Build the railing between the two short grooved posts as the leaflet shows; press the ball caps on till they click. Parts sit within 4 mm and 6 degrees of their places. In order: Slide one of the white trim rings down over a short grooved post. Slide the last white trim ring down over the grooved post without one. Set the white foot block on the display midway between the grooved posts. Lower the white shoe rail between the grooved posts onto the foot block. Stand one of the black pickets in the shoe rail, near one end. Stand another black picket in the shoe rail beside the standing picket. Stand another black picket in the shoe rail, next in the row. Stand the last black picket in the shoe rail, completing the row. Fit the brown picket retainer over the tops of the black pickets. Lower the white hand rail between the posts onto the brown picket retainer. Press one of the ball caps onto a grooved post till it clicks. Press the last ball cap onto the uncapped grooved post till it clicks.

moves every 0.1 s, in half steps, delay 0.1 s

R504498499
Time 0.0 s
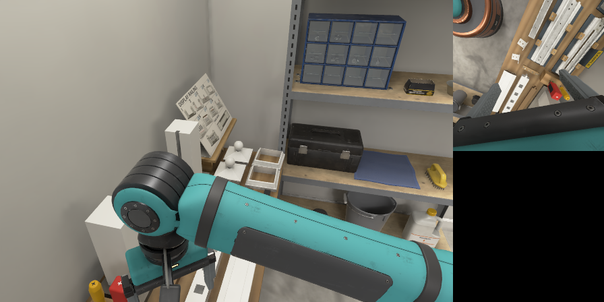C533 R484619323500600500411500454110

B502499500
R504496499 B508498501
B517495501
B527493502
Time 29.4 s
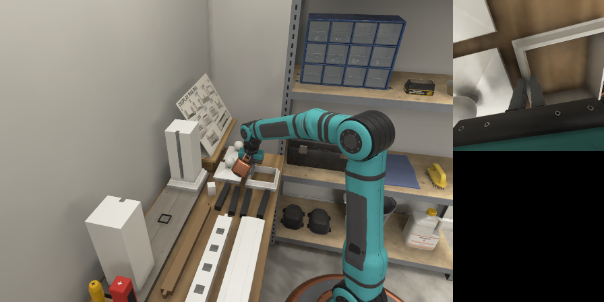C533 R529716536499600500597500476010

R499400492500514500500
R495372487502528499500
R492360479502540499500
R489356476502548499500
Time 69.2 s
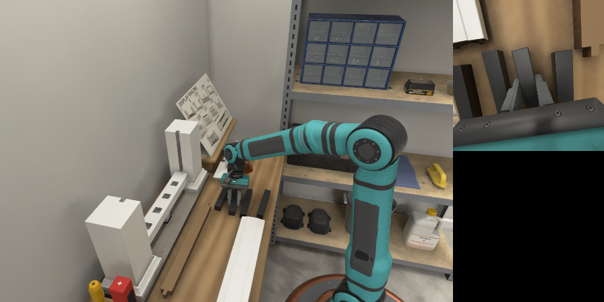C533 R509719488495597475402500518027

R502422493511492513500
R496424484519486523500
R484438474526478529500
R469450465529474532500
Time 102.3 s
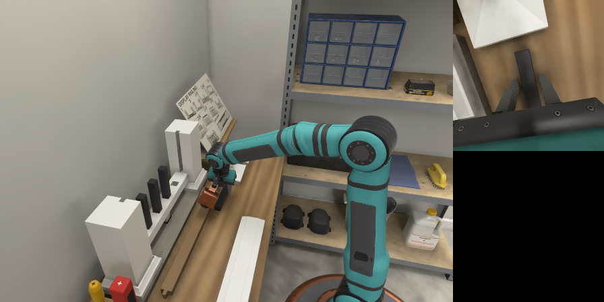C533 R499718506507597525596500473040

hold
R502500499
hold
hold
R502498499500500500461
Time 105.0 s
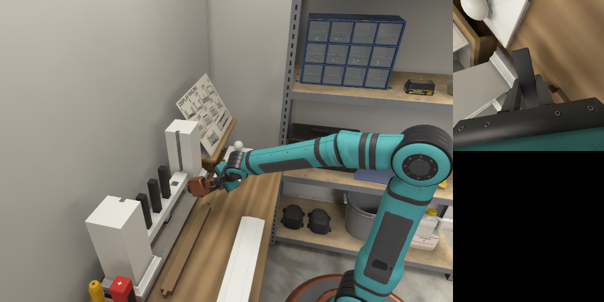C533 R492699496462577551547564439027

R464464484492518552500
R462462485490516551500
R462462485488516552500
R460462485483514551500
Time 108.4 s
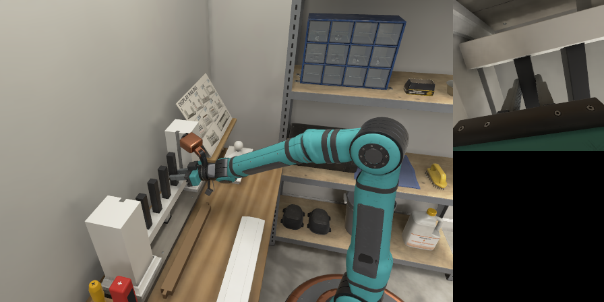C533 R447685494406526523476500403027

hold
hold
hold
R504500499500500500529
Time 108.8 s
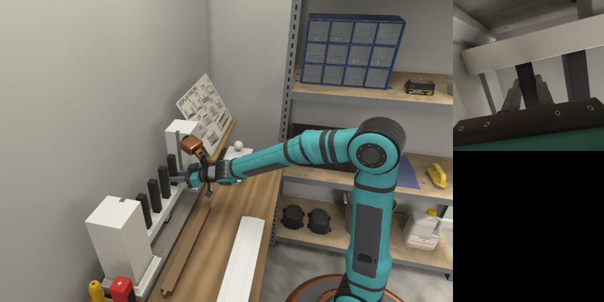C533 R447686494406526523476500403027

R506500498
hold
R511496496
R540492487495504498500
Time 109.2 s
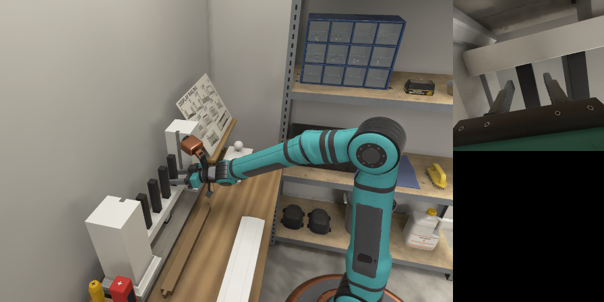C533 R447687493406526523476500403056

R570490475490508495500
R574494470480518493500
R558502467472526489500
R533514468465532486500
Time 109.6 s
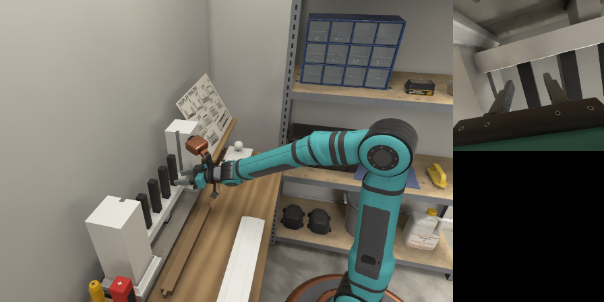C533 R456686490408530526471495404056

R519520467462534485500
R512524459460534485500
R511524451459534483500
R511526438459532483500
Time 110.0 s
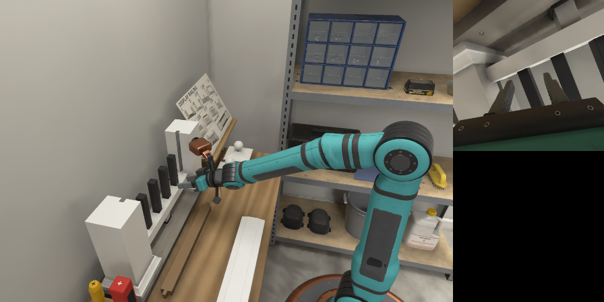C533 R459689485416542534454479414056

R510530430461532481500
R512532420461530481500
R511534412461530481500
R513534405460528479500
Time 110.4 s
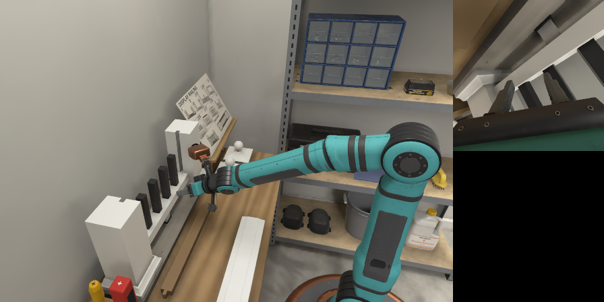C533 R460694475427557537438467428056

R514532403462528478500
R514530407461528476500
R514526413463530476500
R514522424463530476500
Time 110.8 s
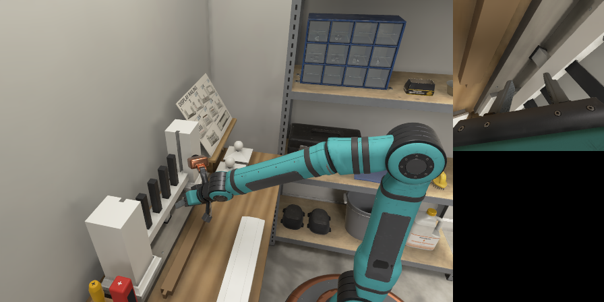C533 R462699461439572534425462446056

R515516432465532477500
R516512440465532477500
R514510447467534476500
R513506454467534476500
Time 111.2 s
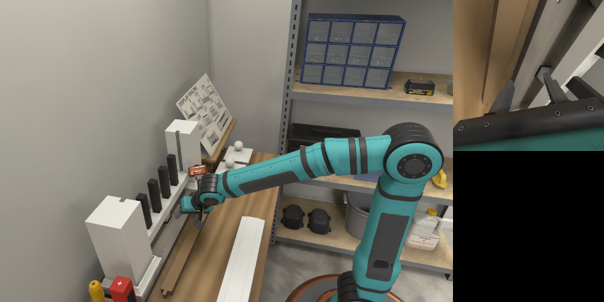C533 R463702451454584528413463467056

R514506458469536475500
R514502463471536475500
R514500465470536473500
R513500467470534473500
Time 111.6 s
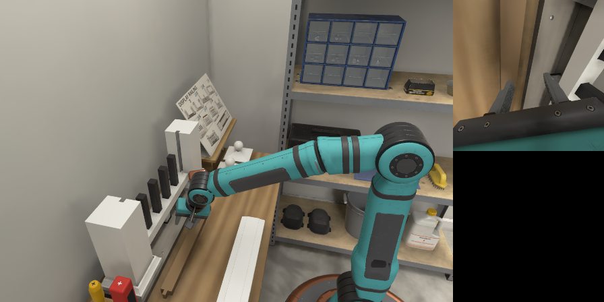C533 R465703444470593521405471490056

R514502469470534473500
R515504471471534470500
R515508471473532470500
R512522474477530473500
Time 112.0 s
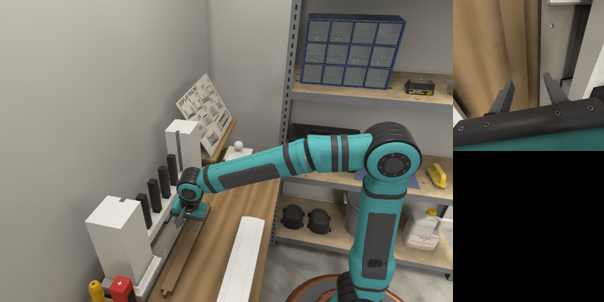C533 R467704440487599510402486511056

R510530477481524477500
R509528484486516486500
hold
R505504496497504497500
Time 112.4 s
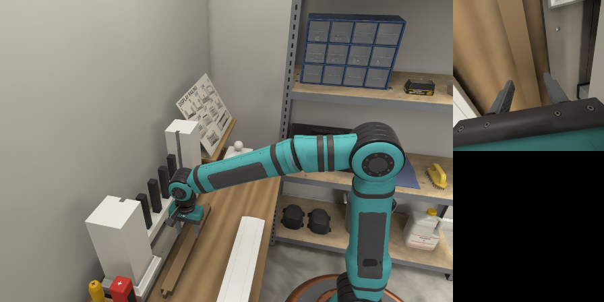C533 R468708437499600501403499524056

hold
hold
hold
R502522499
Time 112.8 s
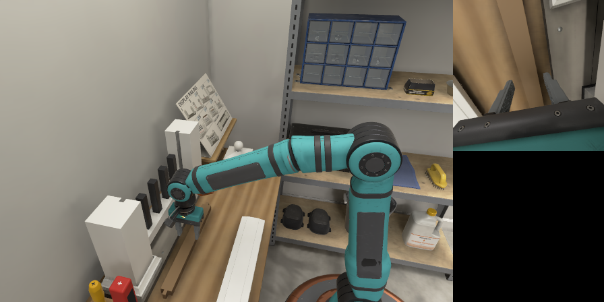C533 R468709436500600500403500526056

R501544497
R501566497
R502570499
R502552499
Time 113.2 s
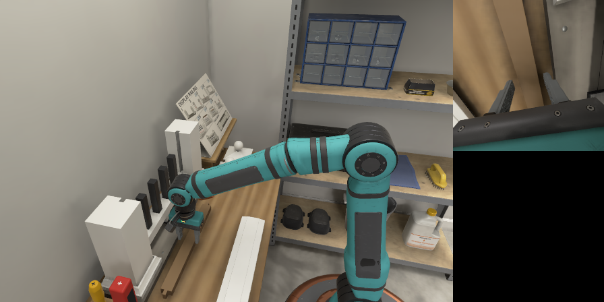C533 R468717436500600500403500525056

hold
hold
hold
hold
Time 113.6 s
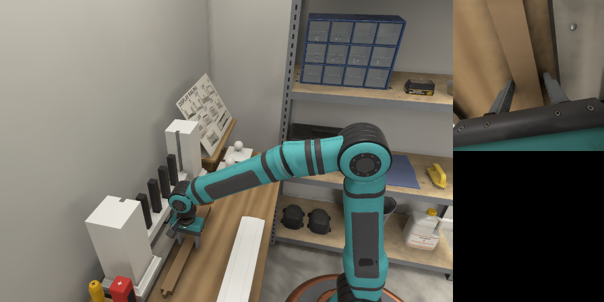C533 R468721436500600500403500525056

R502498499500500500460
R502498499500500500460
R502498499500500500460
R502498499500500500490
R502490499500500500490
R503458501500500500490
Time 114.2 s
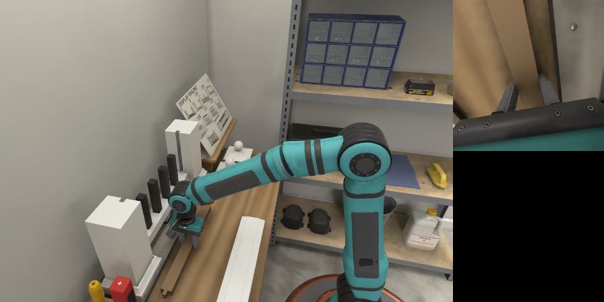C533 R468721436500600500403500525039

R506418504
R512378510
R518356519
R520344524
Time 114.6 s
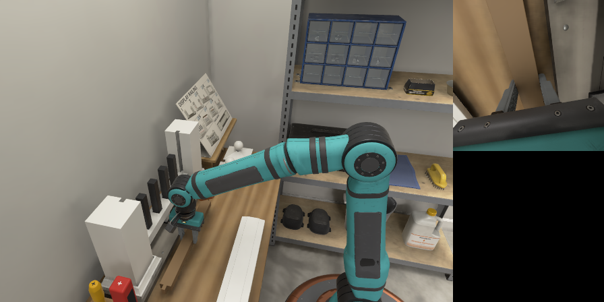C533 R469710437500600500403500525039

R522340528
R517340528
R511340530
R503340529
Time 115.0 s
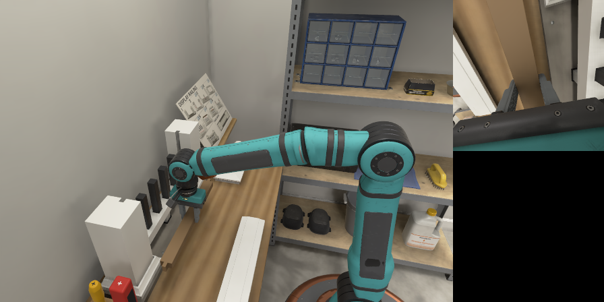C533 R472686441500600500403500526039

R494340530500498500500
R484340530
R475342531
R463348533
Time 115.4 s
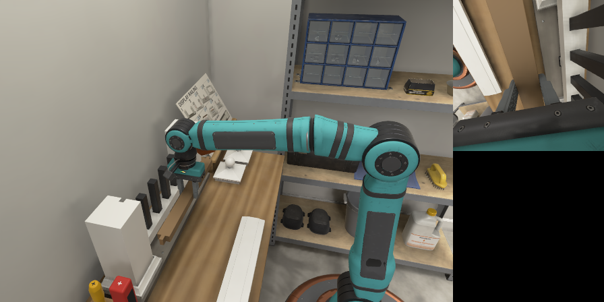C533 R470662446500600500403500525039

R451356540
R427376549
R405402560
R385438568499498498500
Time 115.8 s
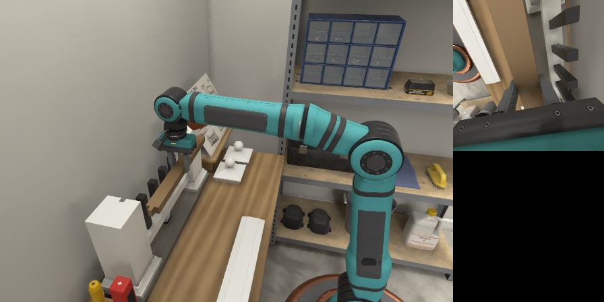C533 R462641452500600500403500525039

R376472569
R397510556
R427534539
R463534521
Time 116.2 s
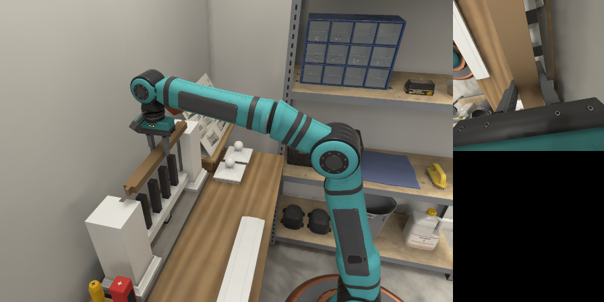C533 R444637462501600500403501524039

hold
R497508503
hold
hold
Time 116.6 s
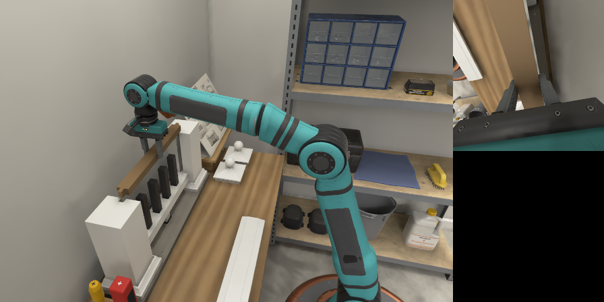C533 R441641464501600500403501524039

hold
R502504499501500502500
R502510499
R502518499
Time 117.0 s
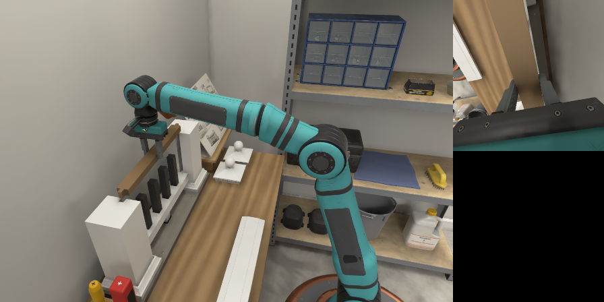C533 R441642464500600500403500524039

R502522499501502502500
R502532499
R504542499
R504562499
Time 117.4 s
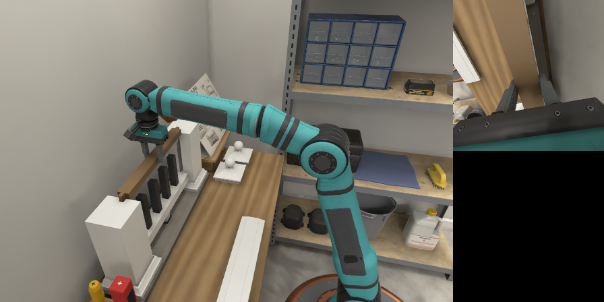C533 R441647464500600500403500525039

R504576499
R502572499
R502556499
R504542499
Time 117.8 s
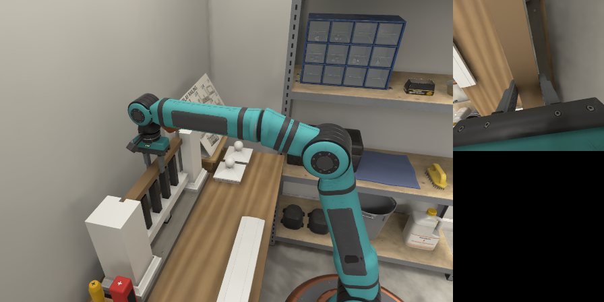C533 R441658464500600500403500524039

R504534499
R504524499
hold
hold
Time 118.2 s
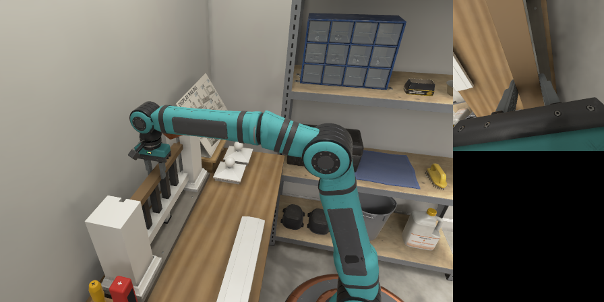C533 R441663464500600500403500525039

hold
R502496499500500500540
R502496499500500500540
R502494499500500500540
R504488499500500500540
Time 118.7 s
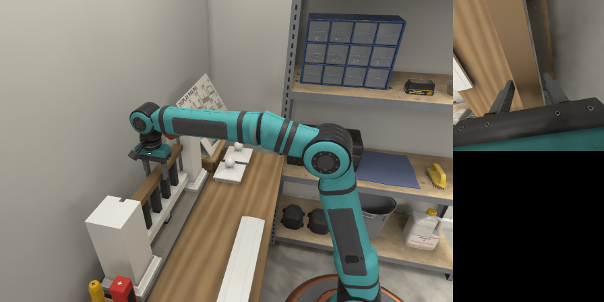C533 R441663464500600500403500525076

R506452498500500500524
R513420495
R543416477
R577438455
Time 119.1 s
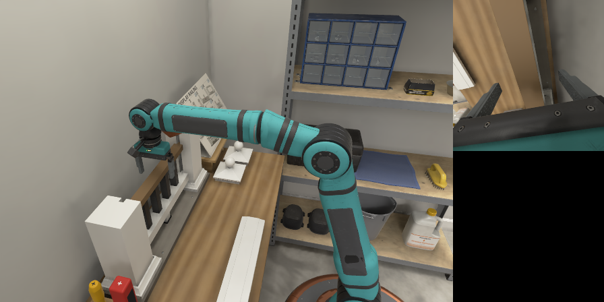C533 R441657463500600500403500525108

R607470438
R622496428
R626520426
R623538425
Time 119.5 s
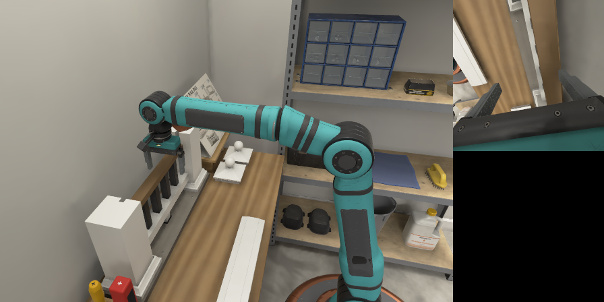C533 R456652455500600500403500525108

R620554426
R614566428
R608578431
R603584433
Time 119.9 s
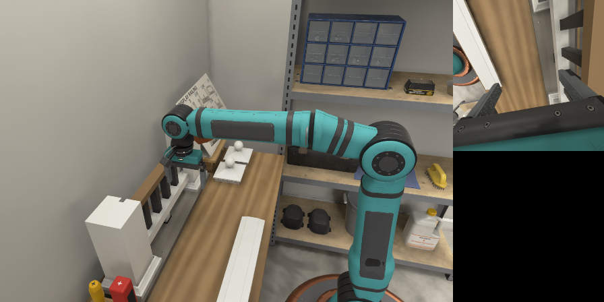C533 R474660444500600500403499525108

R600590436
R598594437
R597596435
R597596435
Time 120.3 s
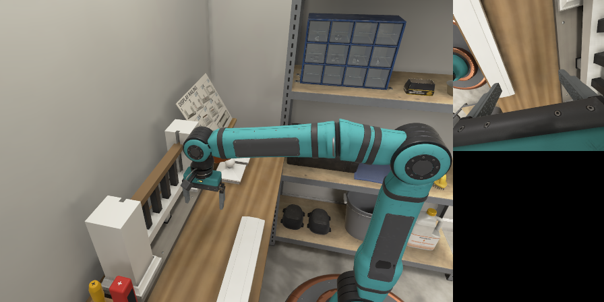C533 R488675434500600500403500525108

R597594435
R598592437498498501500
R600590436
R598588437
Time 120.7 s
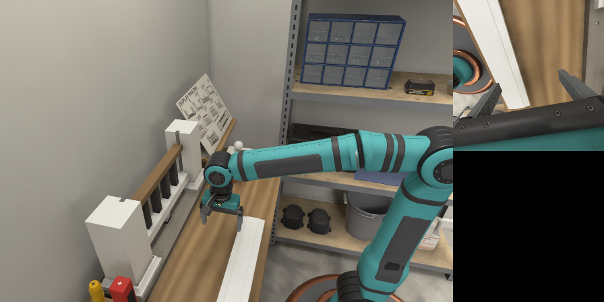C533 R503689424500600500403500524108

R584590446500500500500
R565590458
R539570474
hold
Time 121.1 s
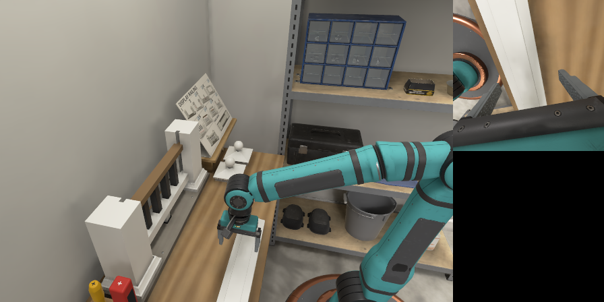C533 R515703416499600500403499524108

hold
hold
hold
hold
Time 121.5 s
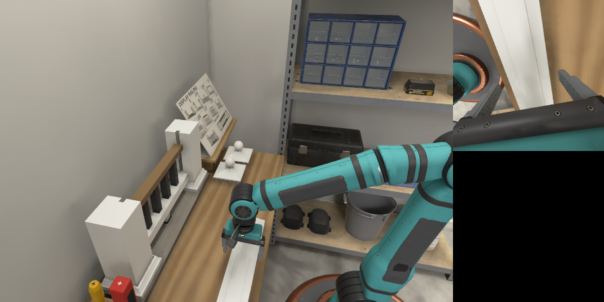C533 R516707415499600500403499524108

R504522499
R504546499
R504568499
R502572499
R502554499
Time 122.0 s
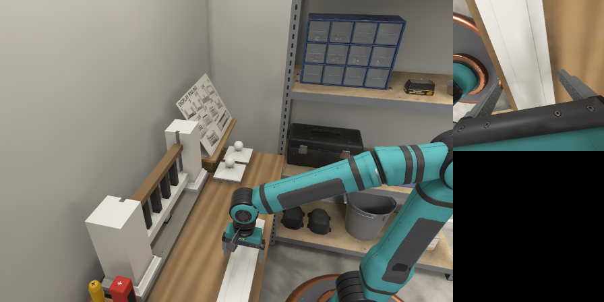C533 R517714415500600500403500524108

R502532499500500500500
hold
hold
hold
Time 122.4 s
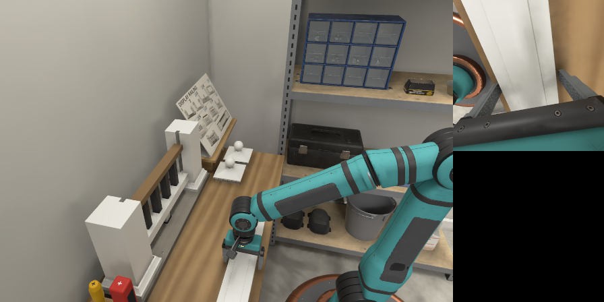C533 R517719415500600500403500524108

hold
R502498499500500500460
R502498499500500500460
R502498499500500500460
R502498499500500500460
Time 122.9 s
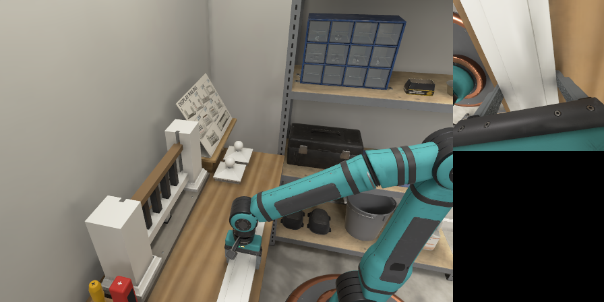C533 R517719415500600500403500524091

R502498499500500500490
R502498499500500500490
R500476500500500500490
R495440504
R481400512
R464374524
R445360536
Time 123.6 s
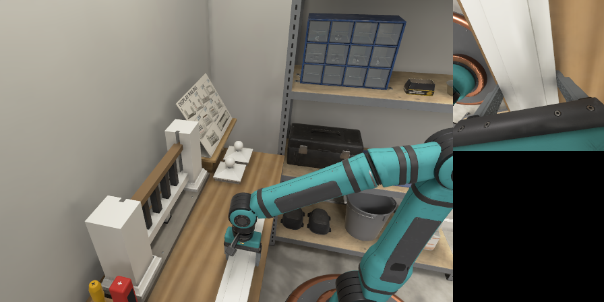C533 R515711416500600500403500524091

R433358543
R426358548
R424360548
R423362551
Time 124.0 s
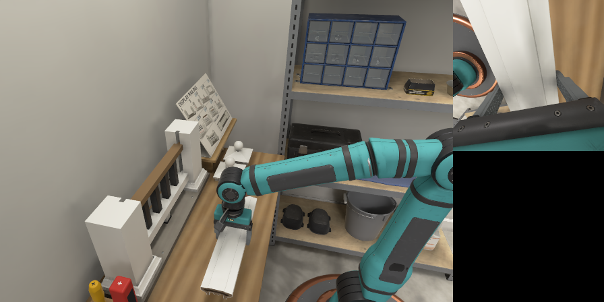C533 R505691422500600500403500524091

R419366552
R418368555
R416370556
R417372557
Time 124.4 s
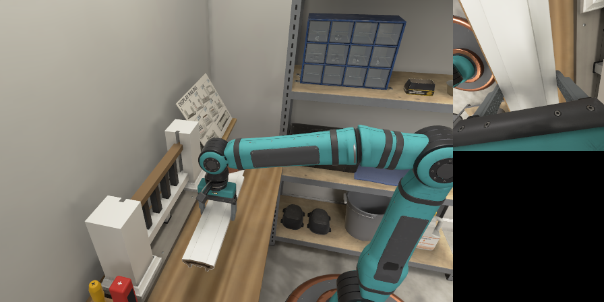C533 R493671430500600500403500524091

R415374558
R414376561
R410380562
R407384564
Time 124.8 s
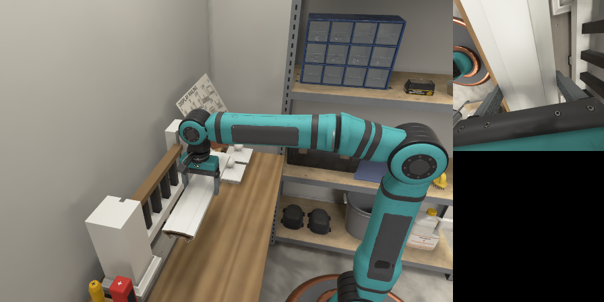C533 R480653439500600500403500524091

R404390567
R396402570
R387420573
R379446576
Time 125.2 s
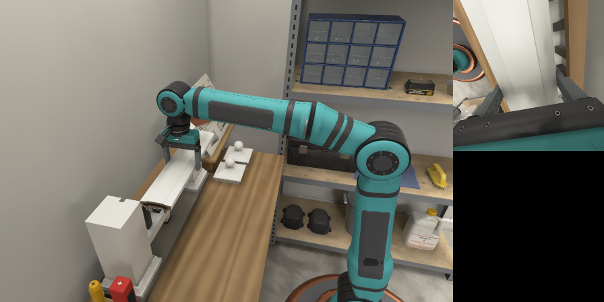C533 R464637450500600500403500524091

R374476578
R387508569
R416538549
R451544529
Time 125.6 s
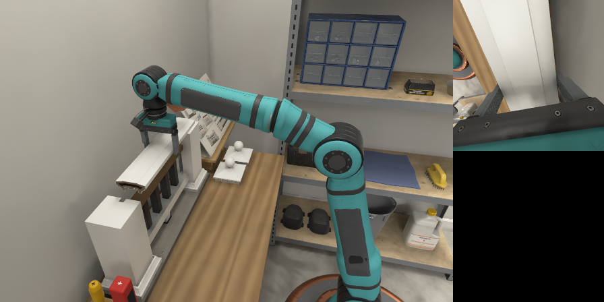C533 R445634461500600500403501524091

R480532514
hold
hold
hold
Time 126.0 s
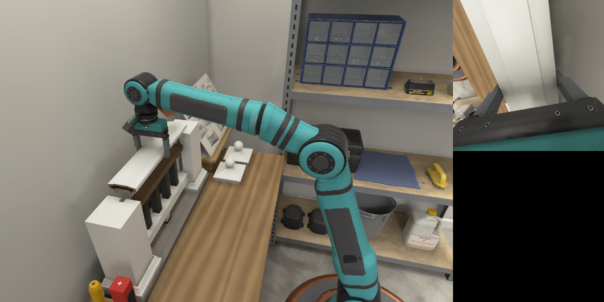C533 R441640464500600500403500524091

hold
hold
R504500499
R504506499
R504514499
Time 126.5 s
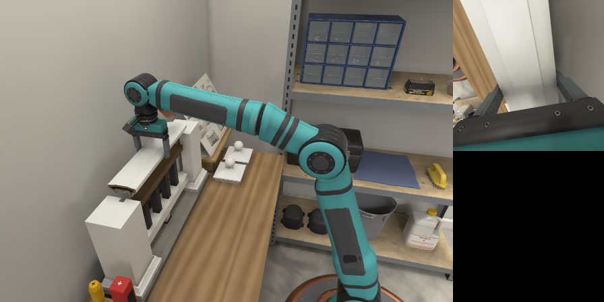C533 R441641464500600500403500524091

R504520499
R504528499
R504538499
R502554499
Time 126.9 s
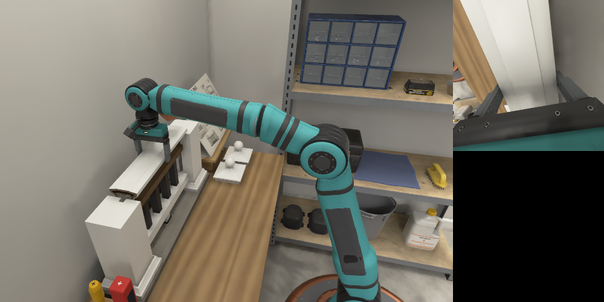C533 R441645464500600500403500524091

R502568499
R502566499
R504554499
R504530499
